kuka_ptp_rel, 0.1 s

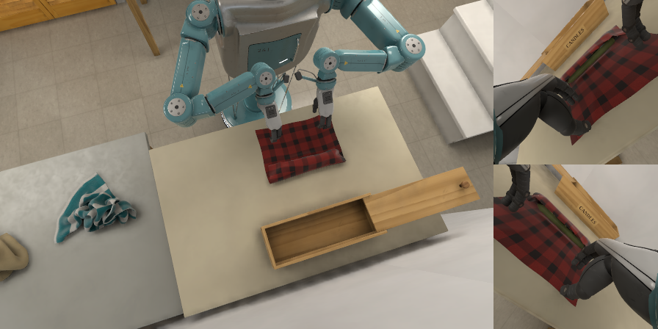R joints 89 33 -80 136 44 -105 93, 446 -89 883, 2 0 -100, 100 0 2, 49, tips 15 15 125, 21 79 126, 4 79 125. L joints 91 33 -83 136 45 -103 94, 447 91 882, 2 0 -100, -100 0 -2, 49, tips 15 -15 124, 21 -78 125, 4 -78 125. Torso joints 197. Base. Camera 802 -281 1812, -26 7 -96, 27 96 0

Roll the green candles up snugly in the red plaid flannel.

R: PTP_REL {A1 -0.95, A2 0.15, A3 -1.01, A4 -0.23, A5 -1.60, A6 0.71, A7 0.10}
R: GRIP(48.8)
L: PTP_REL {A1 -0.85, A2 0.10, A3 -1.02, A4 -0.30, A5 -1.52, A6 0.71, A7 0.13}
L: GRIP(48.5)
